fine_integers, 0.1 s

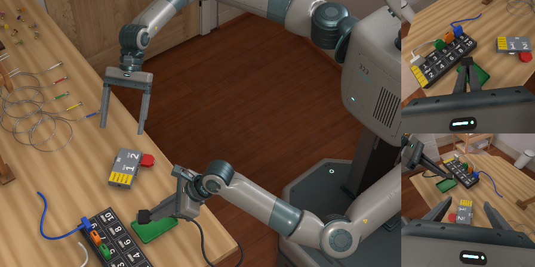R 689 -436 186, 56 44 -70, 62 -78 1, 100. L 753 -195 81, 50 -43 -75, -65 -76 0, 9. Camera 1209 586 1614, -38 -48 -79, -78 63 -1
68927,-43606,18641,-25361,-8940,-10626,9970,75284,-19492,8136,25652,-9407,9593,890

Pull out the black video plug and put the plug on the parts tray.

68919,-43601,18691,-25354,-8937,-10630,9970,75279,-19501,7879,25685,-9451,9595,0
